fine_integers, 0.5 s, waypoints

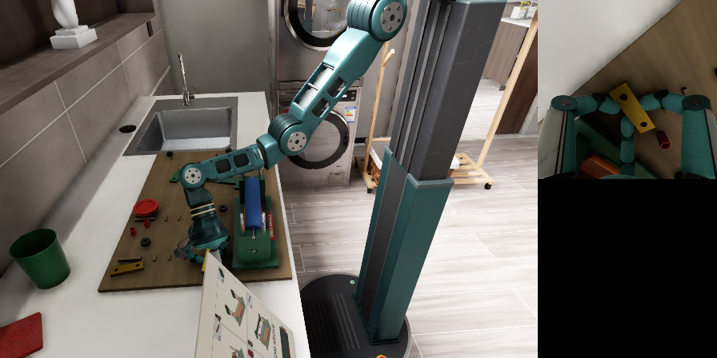R 511 215 9, 0 0 -100, 35 -94 0, 26, tips 0 -20 134, 24 14 136, -15 9 136. Base. Camera 409 816 672, -7 -83 -56, -100 10 -2
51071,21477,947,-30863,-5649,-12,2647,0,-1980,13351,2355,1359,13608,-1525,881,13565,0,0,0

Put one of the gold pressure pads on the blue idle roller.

51842,20010,8166,-31159,-4368,21,1124,0,-1641,13119,922,540,12841,-447,251,12744,1,0,-2
